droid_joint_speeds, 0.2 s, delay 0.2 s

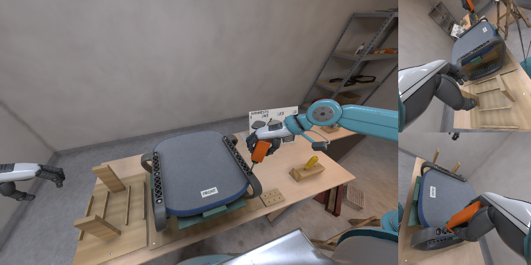R joints 53 95 -59 123 104 -47 -28, 350 -342 400, 1 0 -100, 64 77 1, 36, tips 14 22 124, 20 73 125, 4 73 125. L joints 70 76 -72 94 116 -65 -58, 424 372 386, 0 0 -100, -39 92 0, 50, tips 15 -14 124, 21 -79 125, 4 -79 125. Torso joints 495. Base. Head -17 41. Camera 101 -24 788, 72 -22 -66, -30 -95 0

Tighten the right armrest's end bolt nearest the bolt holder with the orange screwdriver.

[0.00, 0.00, 0.00, 0.00, 0.00, 0.00, 0.00, 0.78, 0.000, 0.000, 0.000, 0.000, 0.000, 0.000, 0.000, 0.000, 0.000, 0.00, 0.00, 0.00, 0.00, 0.00, 0.00, 0.00, 0.48, 0.000, 0.000, 0.000, 0.000, 0.000, 0.000, 0.000, 0.000, 0.000, 0.000, 0.000, 0.000, 0.00, 0.00, 0.00]
